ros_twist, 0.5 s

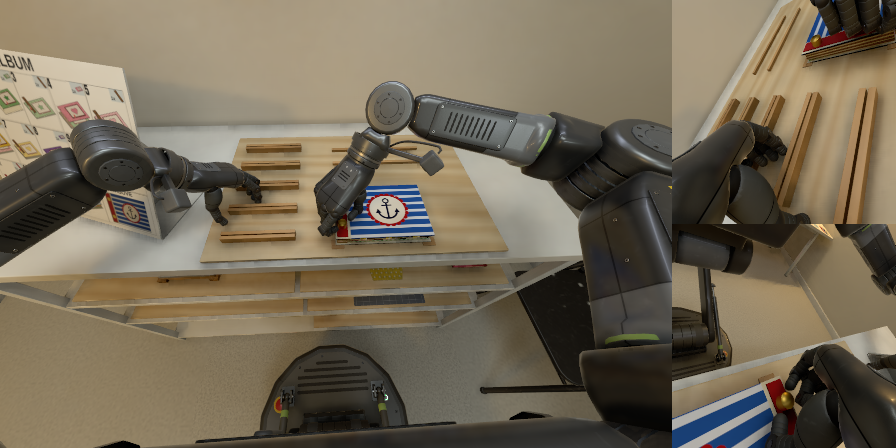R 397 -33 893, 0 0 -100, -62 78 0, 16, tips 17 25 106, 17 68 108, 6 44 74, -10 40 66, -21 39 60. L 460 187 883, 1 0 -100, -70 71 -1, 69, tips 15 -4 124, 21 -88 125, 5 -89 125, -13 -89 122, -27 -92 108. Base. Head -3 47. Camera 141 -4 1270, 57 -4 -82, -5 -100 1

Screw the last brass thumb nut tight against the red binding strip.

right_twist: {linear: {x: -0.002, y: 0.002, z: 0.001}, angular: {x: 0.00, y: 0.00, z: 1.10}}
right_gripper: {position: 0.017}
right_thumb: {thumb_x: 0.000, thumb_y: 0.000, thumb_z: 0.000}
right_index: {index_x: 0.000, index_y: 0.000, index_z: 0.000}
right_middle: {middle_x: 0.000, middle_y: 0.000, middle_z: 0.000}
right_ring: {ring_x: 0.000, ring_y: 0.000, ring_z: 0.000}
right_little: {little_x: 0.000, little_y: 0.000, little_z: 0.000}
left_twist: {linear: {x: 0.000, y: 0.002, z: 0.000}, angular: {x: 0.00, y: 0.00, z: 0.00}}
left_gripper: {position: 0.069}
left_thumb: {thumb_x: 0.000, thumb_y: 0.000, thumb_z: 0.000}
left_index: {index_x: 0.000, index_y: 0.000, index_z: 0.000}
left_middle: {middle_x: 0.000, middle_y: 0.000, middle_z: 0.000}
left_ring: {ring_x: 0.000, ring_y: 0.000, ring_z: 0.000}
left_little: {little_x: 0.000, little_y: 0.000, little_z: 0.000}
cmd_vel: {linear: {x: 0.000, y: 0.000}, angular: {z: 0.000}}
head: {pan: 0.00, tilt: 0.00}
